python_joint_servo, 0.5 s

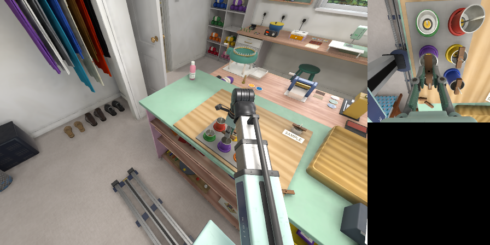R joints -39 104 71 71 0 -105 130, 501 369 147, 0 0 -100, 100 0 0, 18. Torso joints 690. Base. Camera 13 225 724, 49 47 -74, 69 -73 0
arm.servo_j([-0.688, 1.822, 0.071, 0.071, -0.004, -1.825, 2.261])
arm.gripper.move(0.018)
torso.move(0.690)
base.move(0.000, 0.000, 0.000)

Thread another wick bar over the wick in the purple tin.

arm.servo_j([-0.688, 1.781, 0.068, 0.068, -0.004, -1.784, 2.254])
arm.gripper.move(0.010)
